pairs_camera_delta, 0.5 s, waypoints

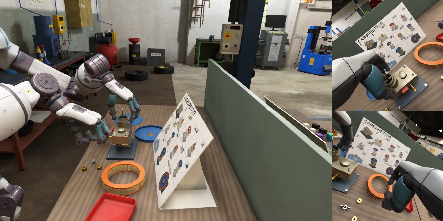R -255 122 809, 10 92 38, 99 -5 -15, 13, tips 24 33 133, 26 80 135, 9 55 92. L -194 30 1030, -2 93 38, -99 -8 14, 64, tips 22 -16 153, 34 -100 155, 9 -100 154. Base. Camera 578, 3 -93 -38

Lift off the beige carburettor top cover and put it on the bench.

R: position x=+0 y=+1 z=+0 rotation rx=+0.0 ry=+0.0 rz=+0.0 grip=-1 thumb thumb_x=+0 thumb_y=+2 thumb_z=+0 index index_x=+0 index_y=+1 index_z=+1 middle middle_x=+0 middle_y=+0 middle_z=+1 | L: position x=-1 y=+12 z=+5 rotation rx=-0.1 ry=+0.0 rz=+0.0 grip=+1 thumb thumb_x=+0 thumb_y=+0 thumb_z=+0 index index_x=+0 index_y=+0 index_z=+0 middle middle_x=+0 middle_y=+0 middle_z=+0 | base forward=+0 left=+0 turn_left=+0.0
